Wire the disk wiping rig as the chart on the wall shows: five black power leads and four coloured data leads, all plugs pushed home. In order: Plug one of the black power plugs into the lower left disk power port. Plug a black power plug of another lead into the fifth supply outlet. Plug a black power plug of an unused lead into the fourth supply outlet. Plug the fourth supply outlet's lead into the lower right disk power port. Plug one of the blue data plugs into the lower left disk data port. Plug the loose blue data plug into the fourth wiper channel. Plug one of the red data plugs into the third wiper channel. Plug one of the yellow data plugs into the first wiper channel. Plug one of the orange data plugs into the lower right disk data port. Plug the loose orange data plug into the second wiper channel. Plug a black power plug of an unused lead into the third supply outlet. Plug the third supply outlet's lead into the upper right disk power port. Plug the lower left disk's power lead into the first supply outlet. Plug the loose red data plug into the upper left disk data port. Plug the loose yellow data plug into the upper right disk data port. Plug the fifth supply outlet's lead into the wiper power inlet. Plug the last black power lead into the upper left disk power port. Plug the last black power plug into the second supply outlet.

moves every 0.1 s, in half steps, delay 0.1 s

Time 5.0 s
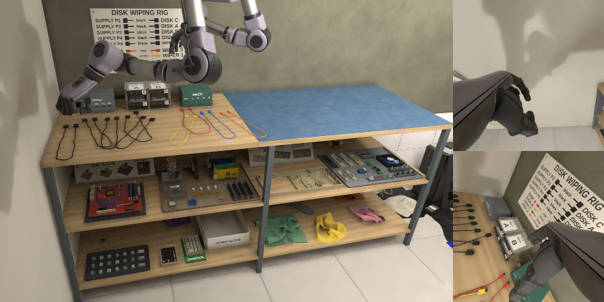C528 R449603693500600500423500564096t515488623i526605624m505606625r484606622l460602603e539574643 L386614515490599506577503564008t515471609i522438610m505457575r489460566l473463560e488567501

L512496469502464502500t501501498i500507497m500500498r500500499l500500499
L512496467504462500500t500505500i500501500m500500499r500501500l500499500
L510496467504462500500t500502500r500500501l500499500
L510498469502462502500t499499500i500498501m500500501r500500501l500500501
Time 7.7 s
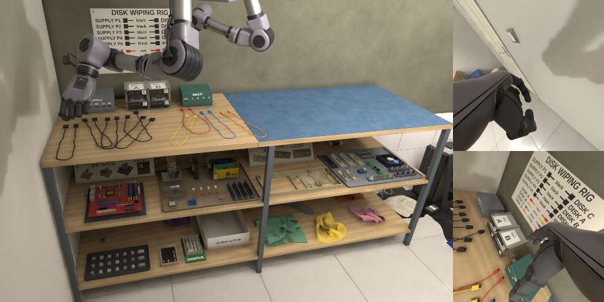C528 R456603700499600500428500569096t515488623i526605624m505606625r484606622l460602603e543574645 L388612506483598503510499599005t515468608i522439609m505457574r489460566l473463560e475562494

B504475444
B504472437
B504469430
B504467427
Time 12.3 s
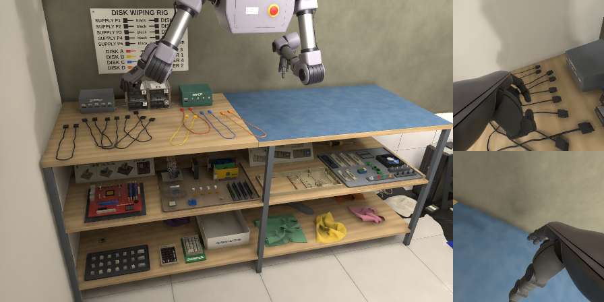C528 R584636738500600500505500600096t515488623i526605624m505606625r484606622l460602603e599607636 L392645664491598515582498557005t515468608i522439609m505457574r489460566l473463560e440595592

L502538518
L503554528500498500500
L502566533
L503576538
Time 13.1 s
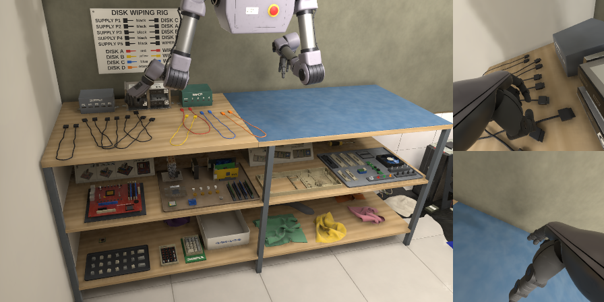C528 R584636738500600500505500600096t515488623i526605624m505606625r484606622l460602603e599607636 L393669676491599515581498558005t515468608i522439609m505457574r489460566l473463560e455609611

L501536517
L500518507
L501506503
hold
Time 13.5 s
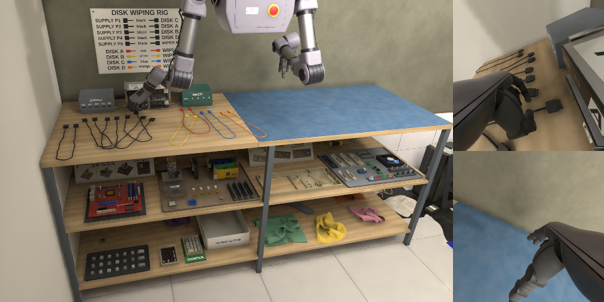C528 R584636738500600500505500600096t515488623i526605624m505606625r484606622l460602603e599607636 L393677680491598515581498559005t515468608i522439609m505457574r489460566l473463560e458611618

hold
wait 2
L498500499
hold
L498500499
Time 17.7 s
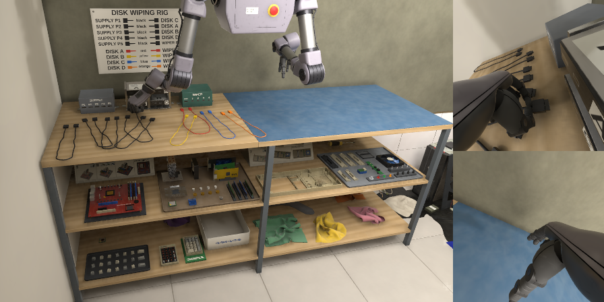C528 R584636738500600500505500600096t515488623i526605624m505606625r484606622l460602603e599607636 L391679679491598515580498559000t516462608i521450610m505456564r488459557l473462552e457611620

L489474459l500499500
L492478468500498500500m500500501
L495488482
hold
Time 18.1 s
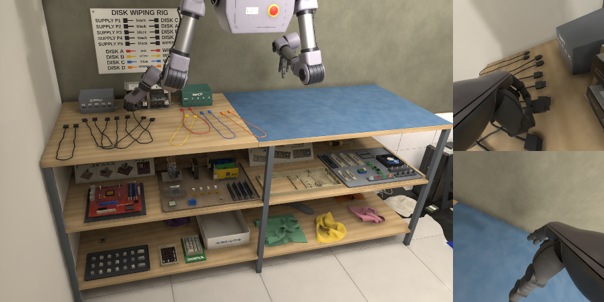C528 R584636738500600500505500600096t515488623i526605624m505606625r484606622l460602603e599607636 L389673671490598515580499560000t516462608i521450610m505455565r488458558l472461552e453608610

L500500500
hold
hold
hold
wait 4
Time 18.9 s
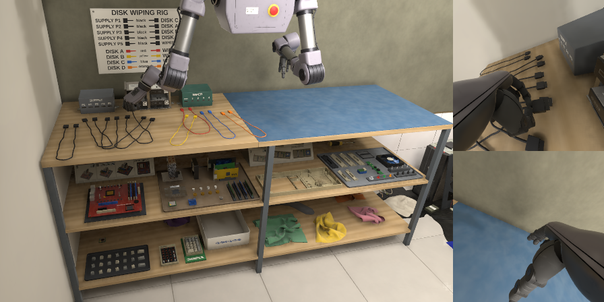C528 R584636738500600500505500600096t515488623i526605624m505606625r484606622l460602603e599607636 L389673671490598515580498560000t516462608i521450610m505455565r488458558l472461552e453607609

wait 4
L496506517500502500500
L491510535502504501500
L488512547504506501500
L487512549504506501500
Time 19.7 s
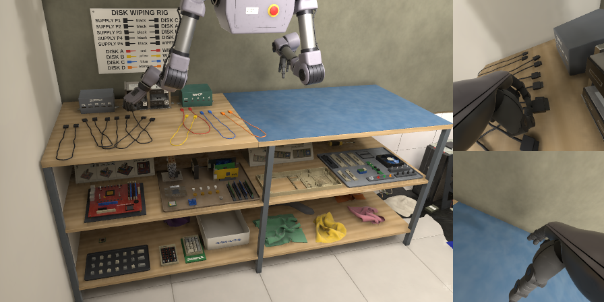C528 R584637738500600500505500600096t515488623i526605624m505606625r484606622l460602603e599607636 L388674673491598515581499559000t516462608i521450610m505455565r488458558l472461552e453608612

L487508544
L490502539
L492500530
L494500523
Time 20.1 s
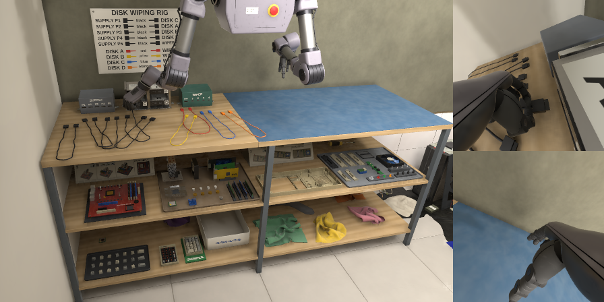C528 R584636738500600500505500600096t515488623i526605624m505606625r484606622l460602603e599607636 L385676685491598518582497557000t516462608i521450610m505455565r488458558l472461552e452610622

L497500515
L497500512
L497498512
L497496515
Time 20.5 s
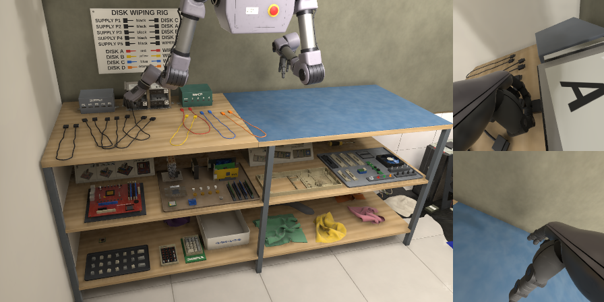C528 R584636738500600500505500600096t515488623i526605624m505606625r484606622l460602603e599607636 L384676688491598518582497557000t516462608i521450610m505455565r488458558l472461552e452610626

L497496519t501495498
L494494523502502501500i500506497
Lt501494497i500507496m500500499r500500499l500499499
Lt501493497m500500498r500499499
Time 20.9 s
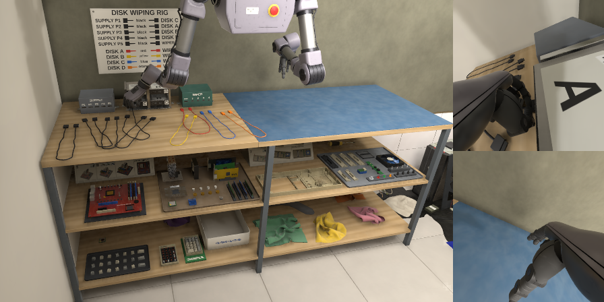C528 R584637738500600500505500600096t515488623i526605624m505606625r484606622l460602603e599607636 L384677689491598517582498557000t516462608i521449610m505455565r488458558l472461552e452610628

Lt501493496i499509494
Lt501492496r500499499
L497494519
L495494526
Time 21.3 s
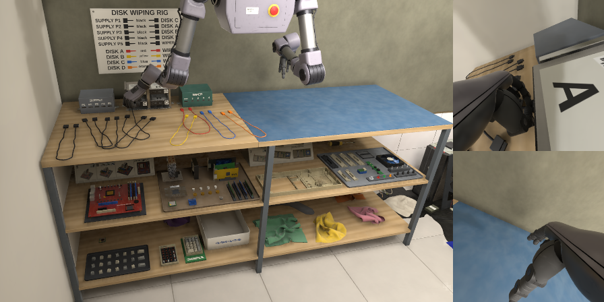C528 R584637738500600500505500600096t515488623i526605624m505606625r484606622l460602603e599607636 L384676690491598517583498556000t516461608i521449610m505455563r488457556l472460551e452610628

L494492530
L494492527
L496494521
L497496512
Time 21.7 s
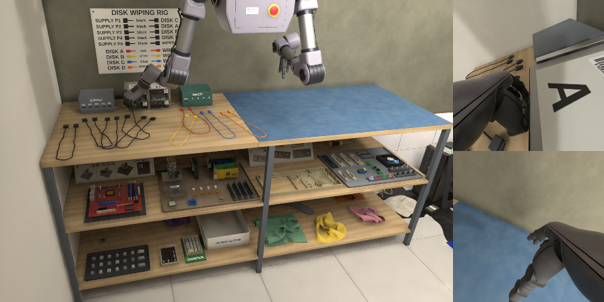C528 R584637737500600500505500600096t515488623i526605624m505606625r484606622l460602603e599607636 L384676691491598517582498557000t516461608i521449610m505455563r488457556l472460551e452610630

L498498503
L498500496
L501500491
L501500491
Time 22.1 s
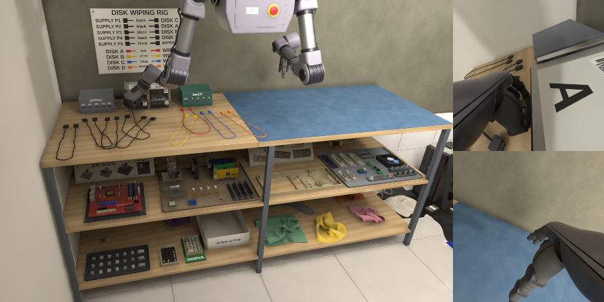C528 R584637738500600500505500600096t515488623i526605624m505606625r484606622l460602603e599607636 L384676691490598518583497556000t516461608i521449610m505455563r488457556l472460551e452610628

Lt501495497i500507496l500500499
Lt501494497
Lt501492496i500508495
Li499509494
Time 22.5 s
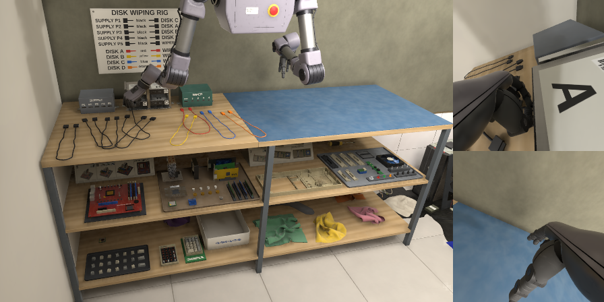C528 R584636739500600500505500600096t515488623i526605624m505606625r484606622l460602603e599607636 L384676690490598519583497556000t516462608i521450610m505455563r488457556l472460551e452610627

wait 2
Lt501494497i500504496m500500502r500501502l500501502
Lt500500499i500496499m500500506r500501505l501502505
Lt500505500i501490500m500501510r500503508l500501506
Lt500506500i501490500r500501506l500500506
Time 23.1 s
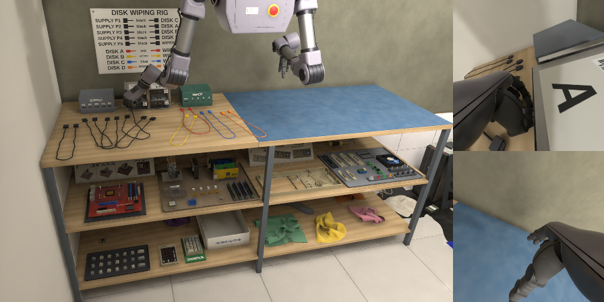C528 R584636739500600500505500600096t515488623i526605624m505606625r484606622l460602603e599607636 L384676690490598519583497556000t516462608i521448609m505456567r488458559l473462554e452610627

Lt500506500m500500505r500501505l500501505
Lt499503500m500500502r500501503
Lt500501500
L500498500
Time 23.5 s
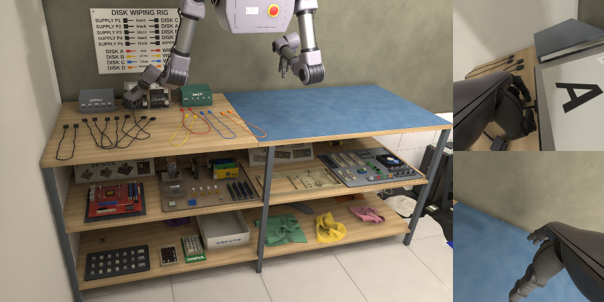C528 R584636738500600500505500600096t515488623i526605624m505606625r484606622l460602603e599607636 L384676689490598518583498556006t516468608i522439609m505456574r489460565l473462559e452610627

L502486494t500499500
L500470486
L488474471500502500500
L475490459498504499500
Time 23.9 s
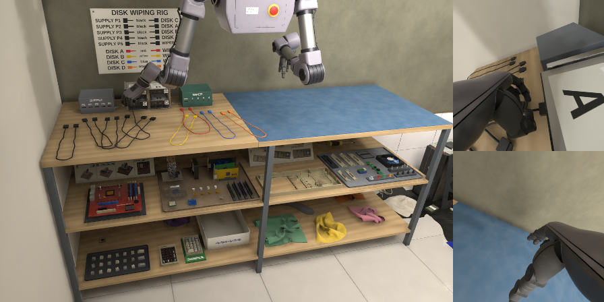C528 R584636738500600500505500600096t515488623i526605624m505606625r484606622l460602603e599607636 L384672687490598518583498556005t515468608i522439609m505457574r489460566l473463560e451610624

L459502443497506501500
L447510431497508501500
L443514423498508499500
L443514423498508499500
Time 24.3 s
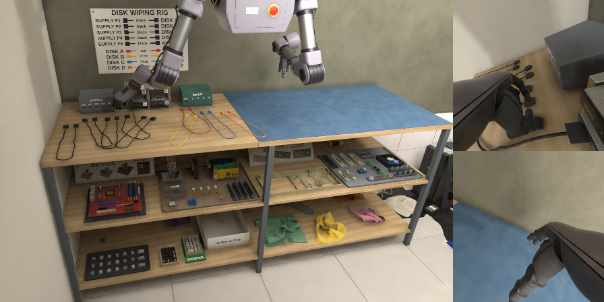C528 R584636738500600500505500600096t515488623i526605624m505606625r484606622l460602603e599607636 L376673676491598517585499552005t515468608i522439609m505457574r489460566l473463560e444606613

L447512428498508499500
L452510434498508499500
L462508448497506501500
L474506463499504502500
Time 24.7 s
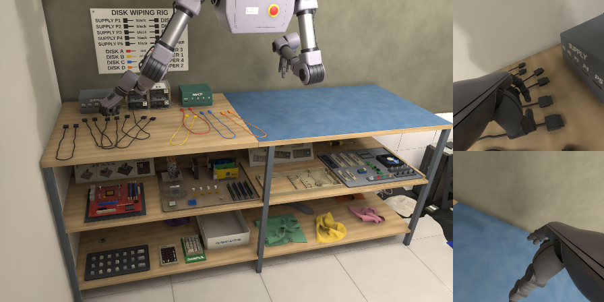C528 R584637738500600500505500600096t515488623i526605624m505606625r484606622l460602603e599607636 L363676659493598516588498547005t515468608i522439609m505457574r489460566l473463560e434597602

L485504480500502500500
hold
hold
hold
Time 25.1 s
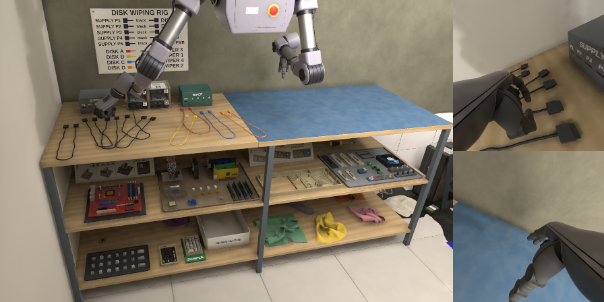C528 R584637738500600500505500600096t515488623i526605624m505606625r484606622l460602603e599607636 L360677655493598516589499545005t515468608i522439609m505457574r489460566l473463560e432595599

hold
hold
L497506519
L493512536
L495522533
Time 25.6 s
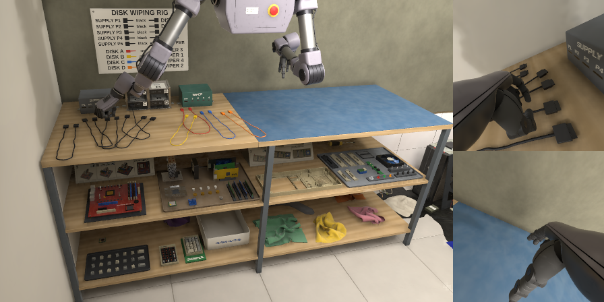C528 R584637738500600500505500600096t515488623i526605624m505606625r484606622l460602603e599607636 L360677658493598516589499545005t515468608i522439609m505457574r489460566l473463560e432596601

L498530513
L499530502
L500526500
L500514500
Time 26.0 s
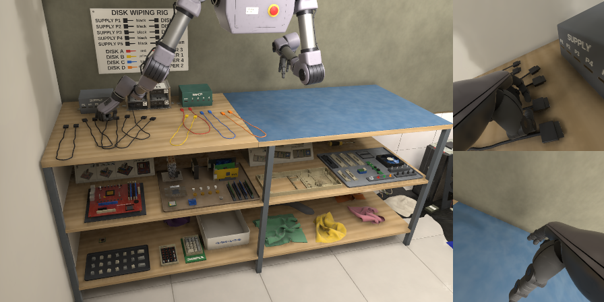C528 R584637738500600500505500600096t515488623i526605624m505606625r484606622l460602603e599607636 L359683661494599516589499545005t515468608i522439609m505457574r489460566l473463560e435600609

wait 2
Lt500498501i500503501
Lt500496501i499504501
Li499505500
Lt500497500i499505500
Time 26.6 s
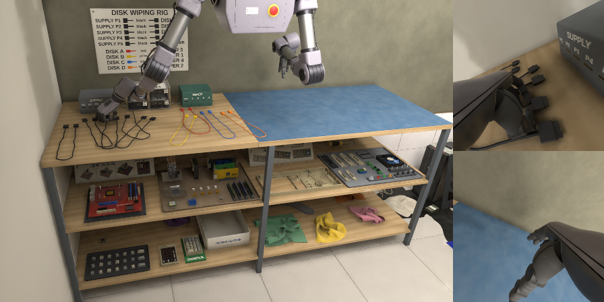C528 R584637738500600500505500600096t515488623i526605624m505606625r484606622l460602603e599607636 L359684661493598516589499545002t515466608i522441610m505457574r489460566l473463560e435601610

Lt500497500i500505500
Li500505500
Lt500497501i500505500
Lt500497500i500505499
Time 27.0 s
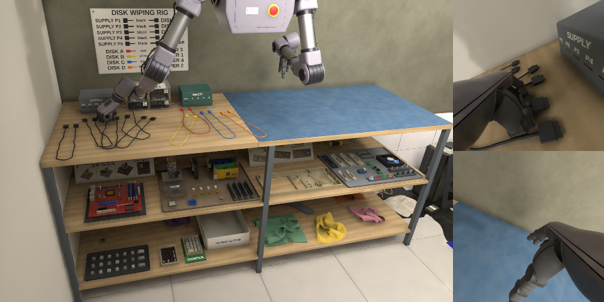C528 R584637738500600500505500600096t515488623i526605624m505606625r484606622l460602603e599607636 L359684661493598516589499545000t516463608i521447610m505457574r489460566l473463560e435601610

Lt500496500i500505499
Lt500499499i500502498
Lt501495498i500505497m500500499r500500498l500500498
Lt501492496i499508495m500500497r500500497
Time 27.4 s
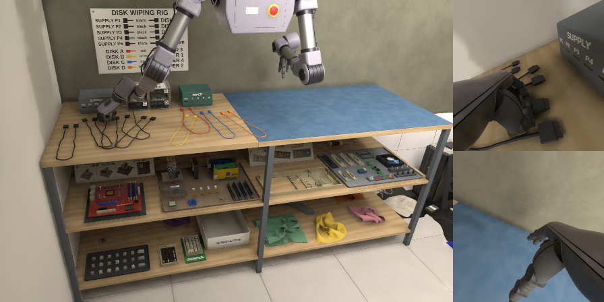C528 R584637738500600500505500600096t515488623i526605624m505606625r484606622l460602603e599607636 L359684661493598516589499545000t516463609i521449610m505457574r489460566l473463560e435601610

Lt501491496i499509495l500500497
Lm500500497r500500497
Lm500500497r500500497l500500498
Lm500500497l500500498
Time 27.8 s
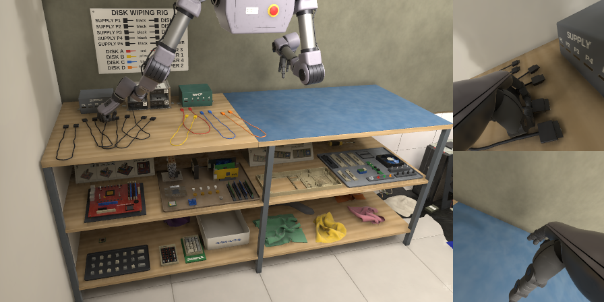C528 R584637738500600500505500600096t515488623i526605624m505606625r484606622l460602603e599607636 L359684661493598516589499545000t516462608i521450609m505456571r489460563l473463557e435601610

Lm500500497r500500497l500500498
L501496498m500500497l500500498
L503482499m500500497r500499497l500499498
L502468504500496500500t501493497i500507496m500500497l500499498
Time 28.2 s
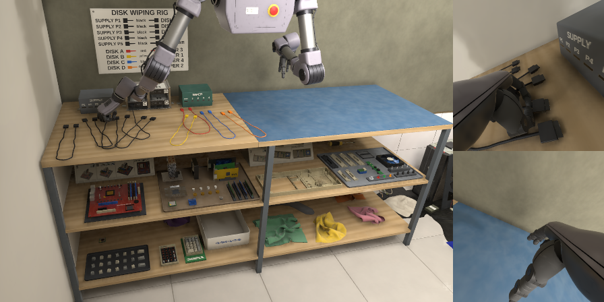C528 R584637738500600500505500600096t515488623i526605624m505606625r484606622l460602603e599607636 L359684661493598516589499545000t516462608i521450610m505456567r489460559l473463554e435601609

L504462508500488500500t500495498i499505497m500500497r500499498l500499498
L509464511500480500500i500504497m500499498r500499499l500499499
L514466514500476500500m500499500r500498499l500499499
L511476512500482500500i500505497m500499500l500499499
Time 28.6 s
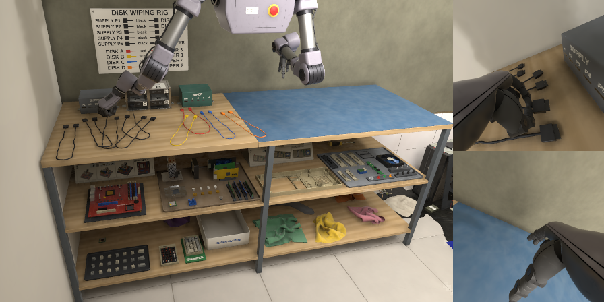C528 R584636738500600500505500600096t515488623i526605624m505606625r484606622l460602603e599607636 L361676662492598515585499553000t516462608i521450610m505456563r488459557l473461552e434599607

Lt501494497i500506496l500499499
L500498500
Lt500496498i499504497
Lm500500501r500500501l500500501
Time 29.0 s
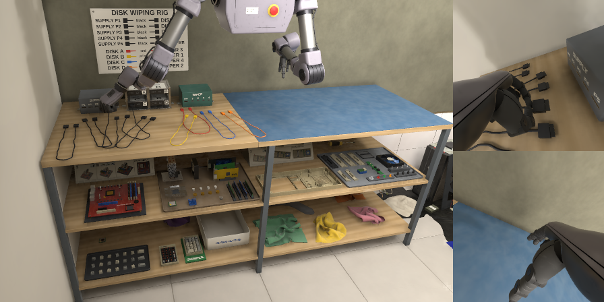C528 R584636738500600500505500600096t515488623i526605624m505606625r484606622l460602603e599607636 L362673664490598515580499560000t516462608i521450610m505455563r488457556l472460551e433599609

hold
Lr500501501
L500500500500498500500
hold
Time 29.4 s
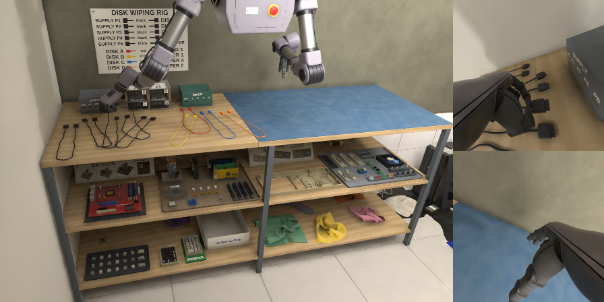C528 R584636738500600500505500600096t515488623i526605624m505606625r484606622l460602603e599607636 L362673664490598515580499560000t516462608i521450610m505455564r488458557l472460552e433599609

Lm500501501
hold
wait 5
L495506518502502501500
L490510537504504501500
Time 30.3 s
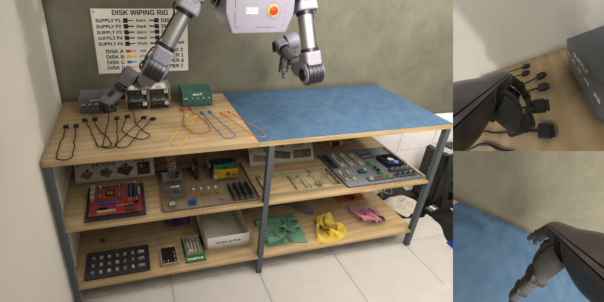C528 R584637738500600500505500600096t515488623i526605624m505606625r484606622l460602603e599607636 L362673664490598515580499560000t516462608i521450610m505456565r488458558l472460552e433599609

L487512549504504501500
L487512549504502501500
L489510545
L490504539502502501500
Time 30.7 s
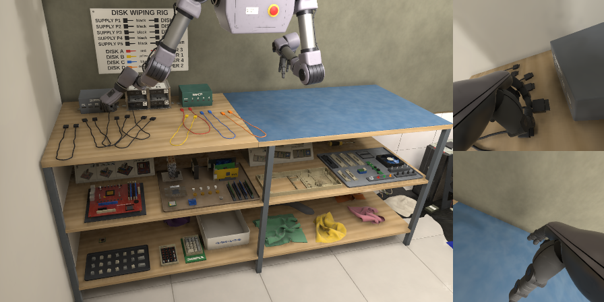C528 R584637738500600500505500600096t515488623i526605624m505606625r484606622l460602603e599607636 L359676673491598518581497558000t516462608i521450610m505456565r488458558l472460552e434602619

L492500530
L493498522
L496498517
L498500513
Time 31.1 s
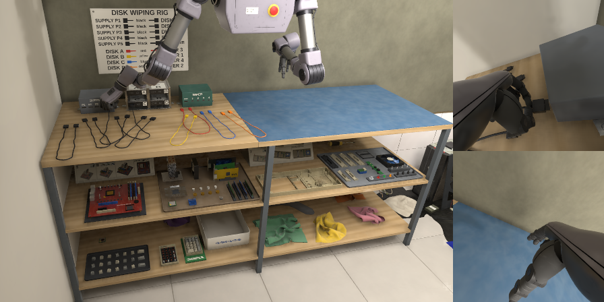C528 R584637738500600500505500600096t515488623i526605624m505606625r484606622l460602603e599607636 L357676680490598519582497557000t516462608i521450610m505456565r488458558l472460552e434603626

L498500513
L497498515
L495496518t501495498i500505497
L494494523t501494498i500506497m500499499r500499499
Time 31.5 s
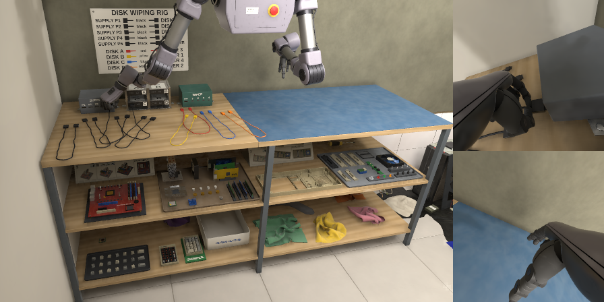C528 R584637738500600500505500600096t515488623i526605624m505606625r484606622l460602603e599607636 L357676682490598518582497558000t515462608i521449610m505456565r488458558l472460552e435604629

L496494524502500501500t501494497i499507496m500499498l500500499
Lt501493497i499508495
Li499509494r500500499
Lt502492496m500500499
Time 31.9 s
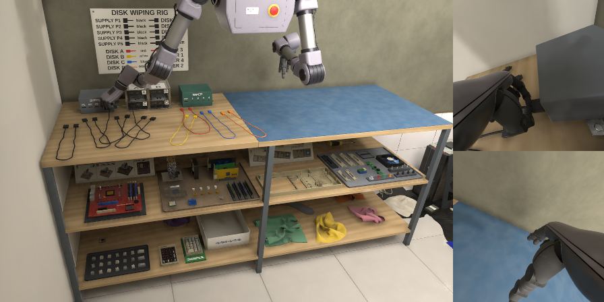C528 R584637738500600500505500600096t515488623i526605624m505606625r484606622l460602603e599607636 L357677682490598518581498558000t515461608i521449610m505455563r488457557l472460551e435604631

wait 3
Li499510494
hold
hold
L495492526
L494490530
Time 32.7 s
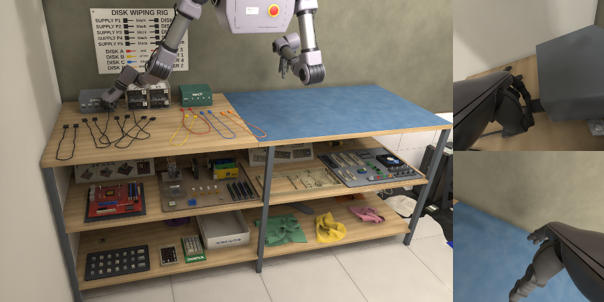C528 R584637738500600500505500600096t515488623i526605624m505606625r484606622l460602603e599607636 L357677682490598517581498558000t515460608i521449610m505455563r488457556l472460551e435604631

L493490532
L494494523
L496496514
L497496505
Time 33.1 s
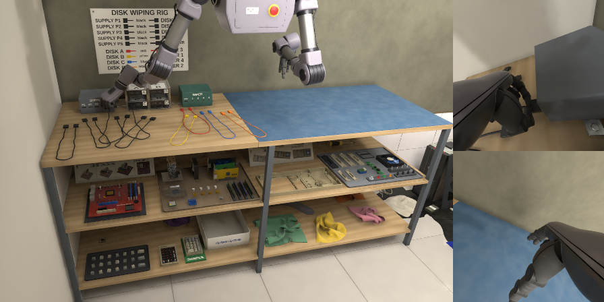C528 R584637738500600500505500600096t515488623i526605624m505606625r484606622l460602603e599607636 L357676683490598517581498558000t515460608i521449610m505455563r488457556l472460551e435604633

L499498497
L500500493
L500500493
Lt501495497i499507496
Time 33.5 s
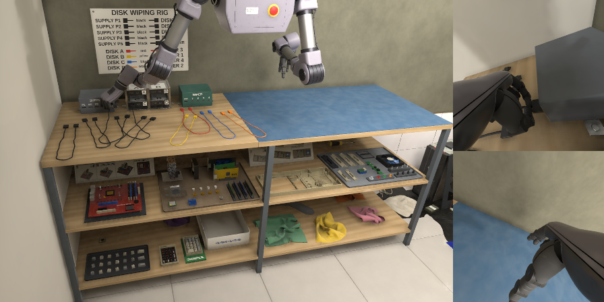C528 R584636738500600500505500600096t515488623i526605624m505606625r484606622l460602603e599607636 L357676683490598519582497558000t515461608i521450610m505455563r488457556l472460551e435604630

Lt501494497
Lt501493496i499508495
Lt501492496
L502502494t501495497i500504496m500500502r500500502l500500501
Lt501501499i501496499m500501507r500501505l500501504
Lt500505500i501490500m500500508r500503509l500500506
Lt500506500i501490500m500500506l501502507
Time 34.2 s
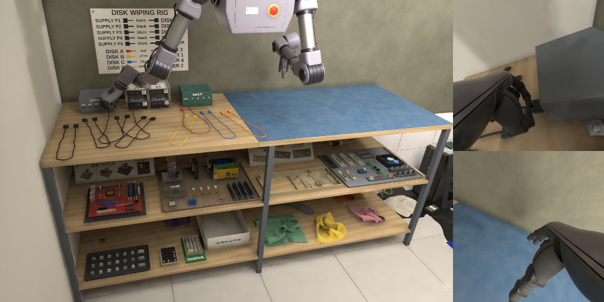C528 R584636739500600500505500600096t515488623i526605624m505606625r484606622l460602603e599607636 L357676683490598519582497558000t515462608i521449609m505456565r488458558l472460552e435604630

Lt500506501i501492501m500500505r500501505
Lt500503500i500497500m500501504
Lt500501500
L500498500i500501500
